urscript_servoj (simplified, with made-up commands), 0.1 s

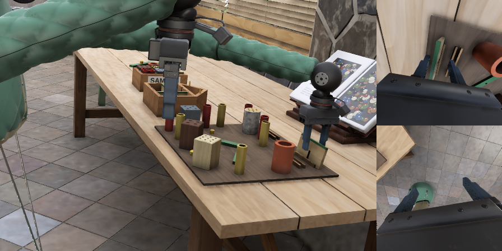R joints 102 78 -79 109 -80 110 -147, 639 -540 1076, 0 0 -100, 0 -100 0, 110. L joints 94 1 -106 34 105 -84 -38, 1061 -26 847, 0 0 -100, -94 -34 0, 46. Torso joints 526. Camera 662 -1408 1310, 2 95 -30, 100 1 9
right: servoj([1.7830, 1.3528, -1.3869, 1.9042, -1.4006, 1.9189, -2.5570])
right: rq_move(0)
left: servoj([1.6407, 0.0131, -1.8478, 0.5986, 1.8378, -1.4663, -0.6645])
left: rq_move(149)
set_torso([0.526])

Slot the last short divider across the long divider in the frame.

left: servoj([1.6406, 0.0119, -1.8477, 0.5964, 1.8383, -1.4685, -0.6654])
left: rq_move(241)
